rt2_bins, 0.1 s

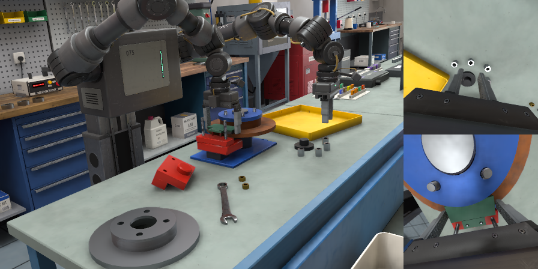R 422 47 102, 0 -1 -100, 100 1 0, 110. L 682 268 112, 0 0 -100, 14 -99 0, 34. Base. Camera 1211 -940 459, -64 71 -29, 76 65 -7

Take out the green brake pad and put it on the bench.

0 128 128 128 128 128 127 45 128 128 128 128 128 128 176 128 128 128
